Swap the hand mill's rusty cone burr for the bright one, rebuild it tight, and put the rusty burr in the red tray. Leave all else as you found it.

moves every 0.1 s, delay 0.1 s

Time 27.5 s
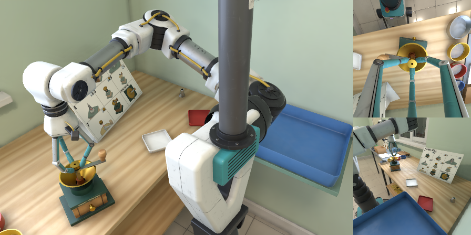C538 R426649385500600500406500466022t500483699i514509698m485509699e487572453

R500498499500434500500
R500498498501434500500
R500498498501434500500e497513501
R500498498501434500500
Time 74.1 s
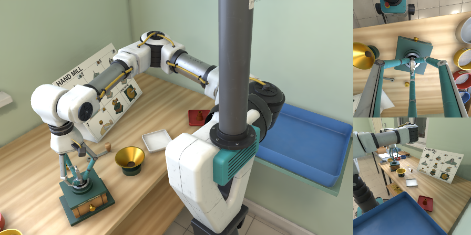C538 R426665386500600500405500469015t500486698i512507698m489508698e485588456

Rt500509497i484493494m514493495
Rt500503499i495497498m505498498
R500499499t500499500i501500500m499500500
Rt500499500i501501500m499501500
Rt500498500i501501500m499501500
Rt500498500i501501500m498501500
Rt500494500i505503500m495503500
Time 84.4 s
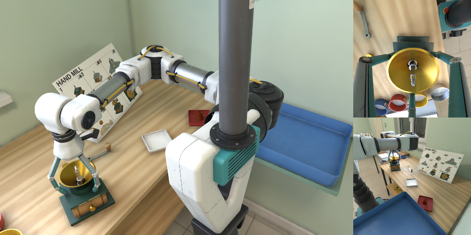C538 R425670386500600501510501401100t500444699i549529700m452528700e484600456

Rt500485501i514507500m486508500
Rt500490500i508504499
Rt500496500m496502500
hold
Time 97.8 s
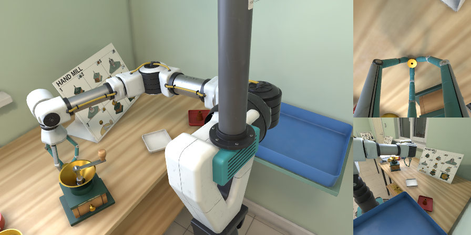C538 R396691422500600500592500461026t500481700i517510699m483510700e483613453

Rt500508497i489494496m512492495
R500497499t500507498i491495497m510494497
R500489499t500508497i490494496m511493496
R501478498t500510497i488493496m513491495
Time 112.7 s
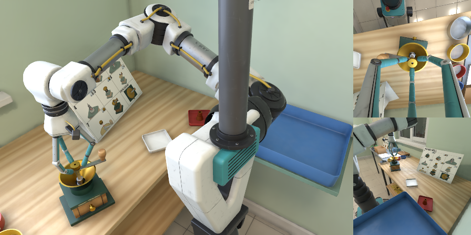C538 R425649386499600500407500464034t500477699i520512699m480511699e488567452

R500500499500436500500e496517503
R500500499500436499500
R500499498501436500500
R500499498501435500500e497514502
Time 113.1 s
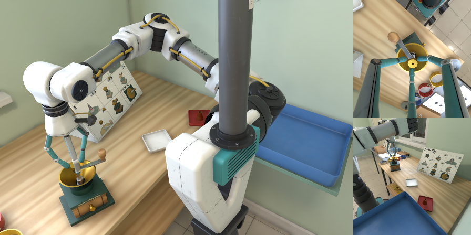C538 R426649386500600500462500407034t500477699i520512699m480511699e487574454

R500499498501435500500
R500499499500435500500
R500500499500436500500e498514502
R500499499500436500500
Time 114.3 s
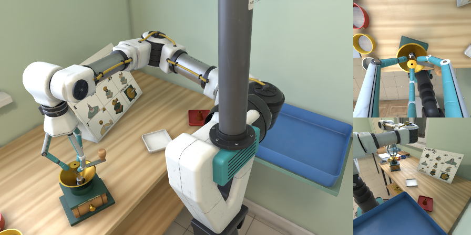C538 R425649386500600500589500546030t500478699i519511699m482510699e484588455

R500500499500479500500t500499500i499499500m501499500
Rt500506498i492495497m508496497
R500499499t500511497i487492495m514492495
Rt500509498i490494497m512494496
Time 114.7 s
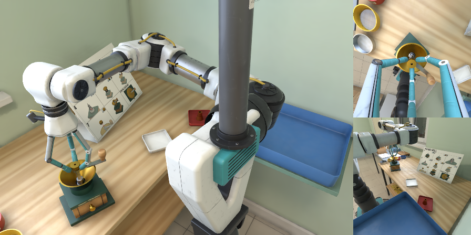C538 R425649386500600500566500576025t500480699i515509699m483509699e484589455

R500499499500504500500t500510497i489493496m513493495
R500499499500523500500t500509497
R500499498500544500500
R500499498501558500500i488494496m512491496
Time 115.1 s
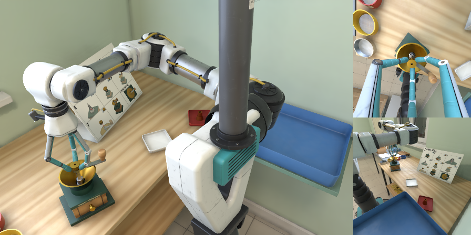C538 R425649386500600500582500557022t500482698i515507698m486511699e484588455

R500499498500563500500e502488500
R500499499500565500500i487496496m510488496
R500499499500565500500
R500499499500565500500
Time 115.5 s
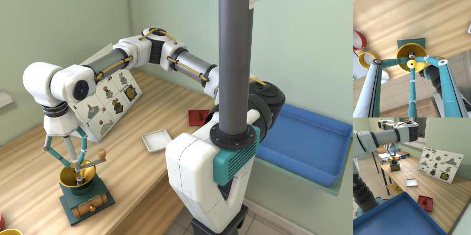C538 R426649386500600500600500491022t500482698i515507699m485510699e485585455

R499499498500565500500e502488499
R499499498500565500500t500510498i485495495m513487494
R499499499500564500500t500511497i482494494m515485493
R499499499500564500500t500513496i480493493m517484492
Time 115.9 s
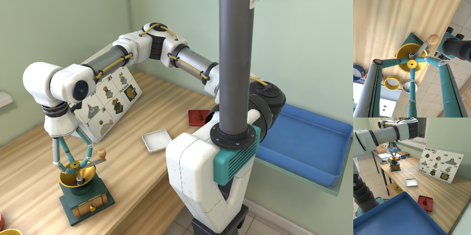C538 R426649386500600500561500421022t500482698i514508699m485510699e485581455

R499499499500565500500e503486499
R499499499500565500500
R499499499501565500500
R499499499501565500500e503484497
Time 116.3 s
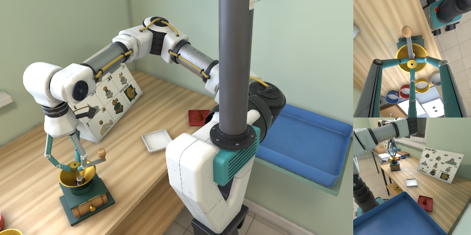C538 R426649386500600500485500401022t500483698i514509699m485510699e486576454

R499499499500565500500
R499499500500565501500
R499499500500565501500i480493493m516483492e504485497
R499499500500565500500
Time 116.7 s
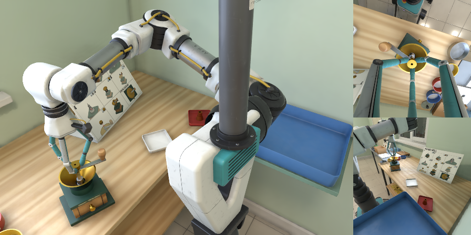C538 R426649385500600500418500443021t500483698i514508698m485510699e487571453

R499499500500564500500e505481495
R499499501500564500500
R500499501500565500500i481494493m517484492
R500499501500565500500e504480492
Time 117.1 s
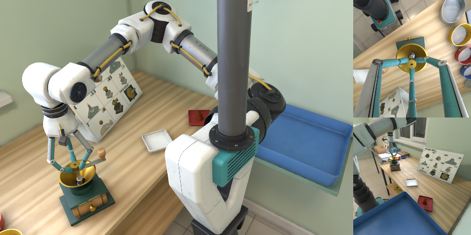C538 R425649385500600500402500520021t500482698i513508698m484509699e488564451

R501499500500565500500
R501499500500565500500
R501499500500565500500t500510497i486495495m513488494e504480489
R501499500500565500500t500503499i495498498m505496498
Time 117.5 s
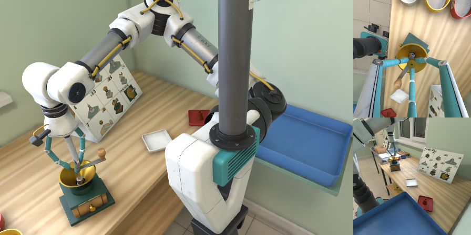C538 R425649385500600500447500585021t500482698i513509698m484509699e490557448

R501499500501557500500t500499500i501500500m499500500
R501499499500520500500t500499500i501501500m499500500e501493495
R501499499500478500500t500498500i501501500m498500500
R501499499500449500500t500498500i501501500m498501500
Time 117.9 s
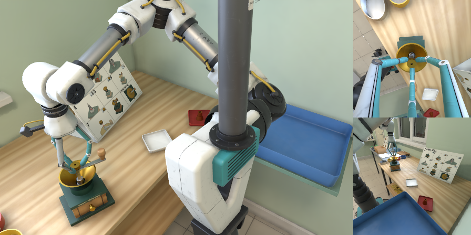C538 R425649386500600500494500600025t500480698i515509699m483510699e491550444

R501500499500439500500i502501500e495524514
R500499498500437500500
R500499498501437500500t500501500e494522509
R500500499501437500500t500500501i502501500m499501500
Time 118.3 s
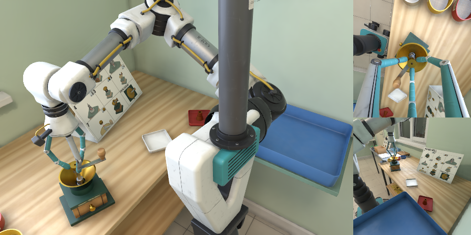C538 R426649386500600500428500569029t500478698i517511699m481511699e490557448

R500500499500437500500t500499500i503501500e497518508
R500499499500437500500t500498500m499501500
R500499498500437500500
R500500498501437499500t500499501i501500501
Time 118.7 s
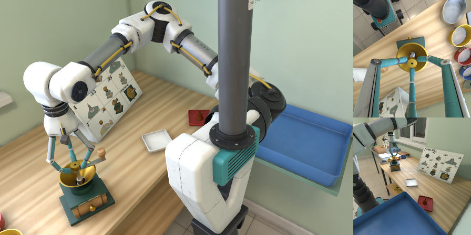C538 R426649386500600500401499487033t500477699i520512699m480512699e488566452

R500500499501437500500e496519505
R500499499501437500500m499500500
R500499498500437500500
R500499498500437499500e497515503
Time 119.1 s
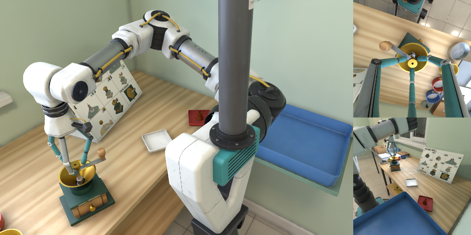C538 R425649386500600500432500427034t500476700i521512700m480512699e487571453

R500500499500437500500
R500499499501436500500
R501499498501436500500e497515502
R500499498501437500500
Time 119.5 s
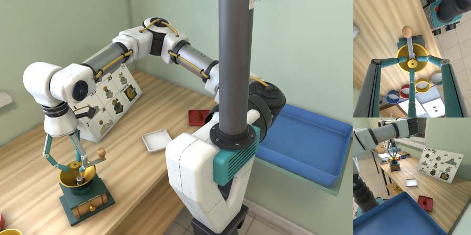C538 R425649386500600500505500400035t500476700i521512700m479512699e486577455

R500500498500437500500e498513502
R500499499500437500500
R500500499500437500500
R500499499500437500500e498510500
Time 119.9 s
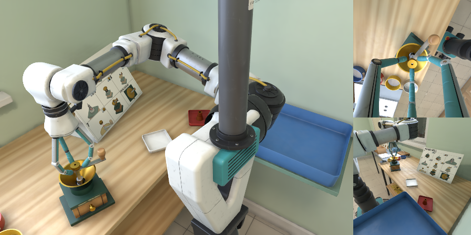C538 R425649386500600500575500434035t500476700i521512700m479512699e485581455

R500499498501437500500
R500499498501437500500
R500500498500437500500t500503500i497498500m502499500
R500500499500437500500t500505500i495497500m504498500e499511501
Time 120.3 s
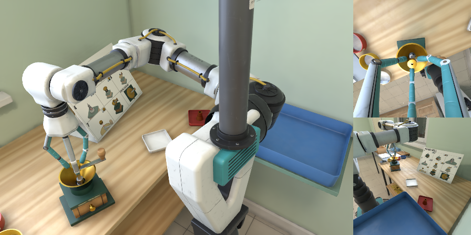C538 R425649386500600500600500507034t500477700i520512700m479512699e485585455

R500499499500440500500t500505500i495497500
R501499499500459500500t500504500m504498500
R501499498500480500500t500504499i495497498m504498499
R500499499t500510496i487493495m511494496
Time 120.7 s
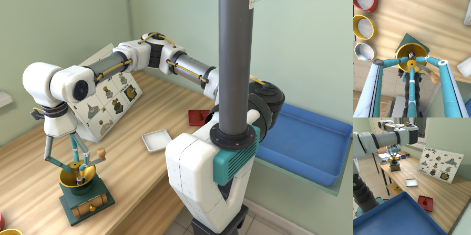C538 R425649386500600500575500566025t500481700i516509700m483509699e484589455

R500499499500502500500t500516494i480488492m518490493
R500499499500522500500
R500499499501544500500i481489492m519490493e501492500
R500499499501559500500t500515495i480489492
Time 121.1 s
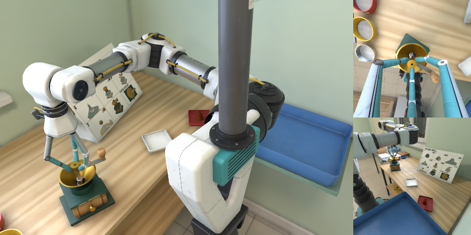C538 R425650386500600500588500547022t500483699i515508699m484509699e484588455

R500499499500563500500
R500499499500564500500e503490501
R500499499500564500500
R500499499500564500500
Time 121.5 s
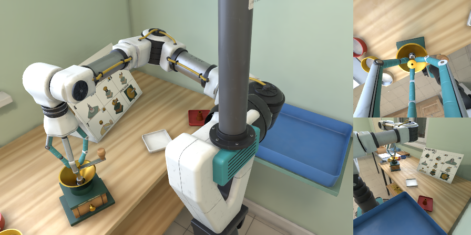C538 R425650386500600500598500479022t500484698i515508699m484510699e485585455

R500499499500565500500e503487500
R500499499500565500500i479490491m519488492
R500499498501565500500
R500499498501564500500
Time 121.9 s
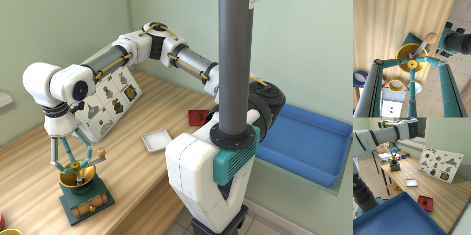C538 R425650386500600500543500410021t500484698i515508699m485510699e486580455

R500499498500560500500
R500498499500542501500e503490500
Rt500514496i478491492m518488493
hold
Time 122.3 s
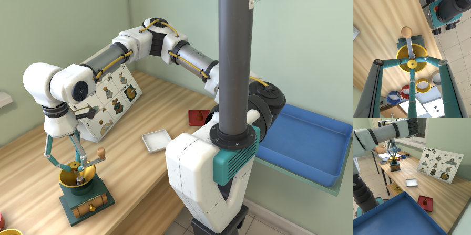C538 R426650386500600500490500400021t500484698i516508699m485510698e486577455

R499499499500501500500
hold
R499499498500502500500
R499498498500508500500
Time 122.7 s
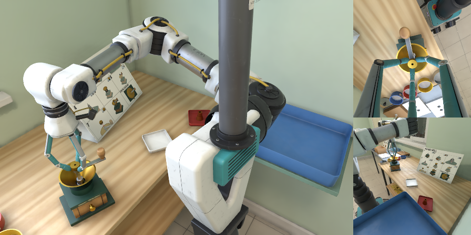C538 R426650386500600500488500401021t500484699i515508699m485510699e486576454

R499498498500516500500
R499498498500521500500
R499498498500523500500
R499498499500523500500t500513495i477491491
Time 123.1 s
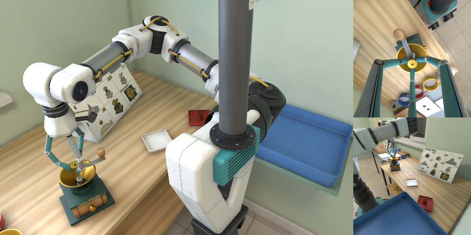C538 R426650386500600500465500406022t500484699i516508699m485509699e486575454

R499498499500524500500
R499498499500524500500
R499498499501524500500e502492499
R499498499501523500500
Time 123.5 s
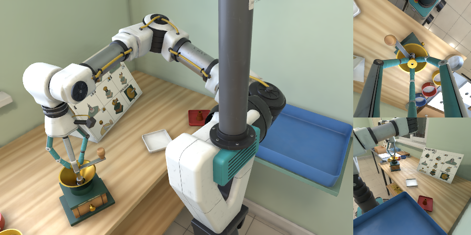C538 R426650386500600500439500421022t500484698i515508699m485509699e487573454

R499498499500523500500
R499498499500524500500
R499498499500524500500i476492491
R499498499501524500500
